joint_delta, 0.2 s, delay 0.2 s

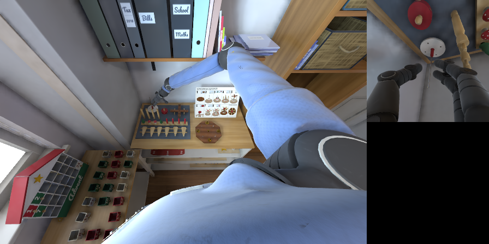R joints 84 28 -123 78 -19 -14 14, 1011 -125 166, 55 27 -79, -53 84 -8, 26, tips 0 -25 177, 15 23 178, -15 23 178. Torso joints 934. Base. Head -23 53. Camera 128 -35 980, 55 -23 -80, -39 -92 0

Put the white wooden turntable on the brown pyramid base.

R463416508328410643468499t500500499i500500500m500500500 B500500500 E501500
